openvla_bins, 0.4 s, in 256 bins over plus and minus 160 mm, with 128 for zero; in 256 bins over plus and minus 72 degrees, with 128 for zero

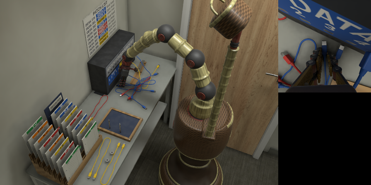R -134 -65 2168, -20 69 69, -5 -71 70, 13. Camera 2308, 0 -71 -71

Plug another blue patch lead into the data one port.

128 124 124 128 128 128 0
